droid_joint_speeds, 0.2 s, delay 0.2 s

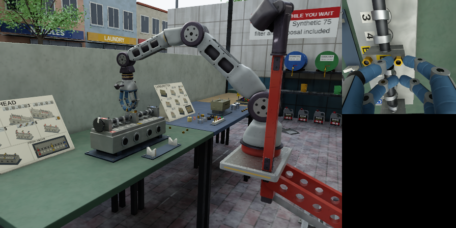R joints -9 42 71 -4 68 11, 957 83 201, 0 -7 -100, 100 -2 0, 13, tips 18 -15 147, 18 14 147, -18 7 145, -18 -8 145. Torso joints 391. Base. Camera 57 1088 441, 53 -83 -20, -84 -54 2

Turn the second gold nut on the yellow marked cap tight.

[0.01, 0.02, -0.03, 0.12, -0.09, -2.13, 0.85, 0.000, 0.007, 0.005, 0.000, -0.005, 0.004, 0.000, 0.024, 0.005, 0.000, -0.019, 0.005, 0.000, 0.000, 0.000, 0.00]
